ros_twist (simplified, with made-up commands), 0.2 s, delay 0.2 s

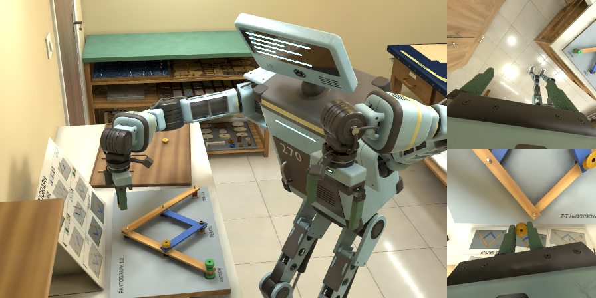R 621 -229 125, -1 0 -100, 26 96 0, 23. L 452 418 389, 0 0 -100, 0 -100 0, 110. Base. Camera 1246 1062 1067, -54 -70 -47, -79 61 1

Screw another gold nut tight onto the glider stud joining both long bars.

right_twist: {linear: {x: 0.009, y: 0.028, z: -0.040}, angular: {x: -0.01, y: 0.01, z: 0.42}}
right_gripper: {position: 0.017}
left_twist: {linear: {x: 0.000, y: 0.000, z: 0.000}, angular: {x: 0.00, y: 0.00, z: 0.00}}
left_gripper: {position: 0.110}
cmd_vel: {linear: {x: 0.000, y: 0.000}, angular: {z: 0.00}}
